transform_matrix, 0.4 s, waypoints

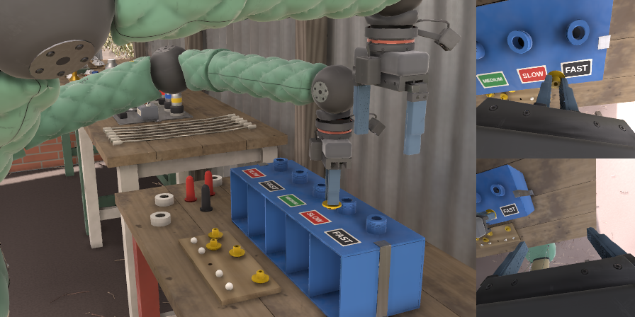R 721 -439 399, 0 0 -100, 0 -100 0, 110. L 780 -203 215, -1 1 -100, -36 -93 0, 15. Base. Camera 237 -1101 611, 35 89 -29, 93 -37 -2
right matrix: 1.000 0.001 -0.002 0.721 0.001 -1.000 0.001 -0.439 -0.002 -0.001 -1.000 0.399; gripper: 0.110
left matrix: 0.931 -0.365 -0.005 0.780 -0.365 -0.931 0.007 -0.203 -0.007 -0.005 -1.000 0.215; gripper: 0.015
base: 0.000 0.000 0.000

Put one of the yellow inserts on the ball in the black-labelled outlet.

right matrix: 1.000 0.000 -0.002 0.721 0.000 -1.000 0.001 -0.440 -0.002 -0.001 -1.000 0.399
left matrix: 0.993 -0.114 0.006 0.844 -0.114 -0.993 0.003 -0.248 0.005 -0.004 -1.000 0.218; gripper: 0.000
